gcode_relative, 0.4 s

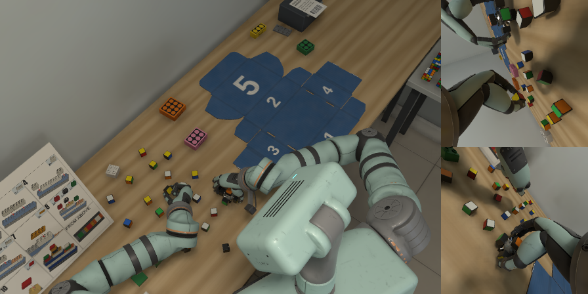R 445 -47 34, 0 0 -100, 86 51 0, 54, tips 13 5 104, 20 71 105, 5 72 105. L 523 99 63, 78 32 -54, -38 93 0, 5, tips 13 -28 104, 13 -54 105, 6 -38 52. Base. Camera -49 246 1185, 47 -26 -84, -49 -87 -1

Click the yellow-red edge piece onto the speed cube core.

T1 G91 G1 X-0.4 Y-0.2 Z23.3 A0.0 B0.0 C0.0 S34.8
T1 M100 (thumb) 6.5 50.9 -26.2
T1 M100 (index) -1.8 -24.5 -6.0
T1 M100 (middle) -0.8 -28.2 -10.3
T2 G91 G1 X0.0 Y0.0 Z0.0 A0.0 B0.0 C0.0 S0.0
